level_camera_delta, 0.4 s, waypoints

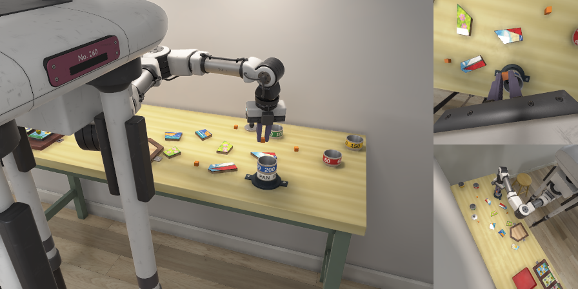R 137 528 981, -1 99 17, 100 0 6, 13. Base. Camera 663, -1 49 87, 100 1 0

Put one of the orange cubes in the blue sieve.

R504500474501551499495
